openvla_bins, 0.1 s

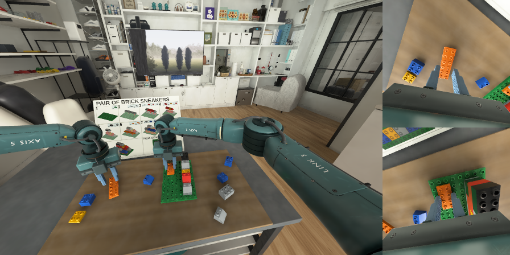R -91 169 560, 0 86 50, 99 -6 10, 25. L -303 193 476, 0 86 51, 89 -23 40, 30. Base. Camera 463, 0 -87 -50

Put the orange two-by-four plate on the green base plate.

129 131 130 128 128 128 1 128 128 128 128 128 128 69 128 128 128
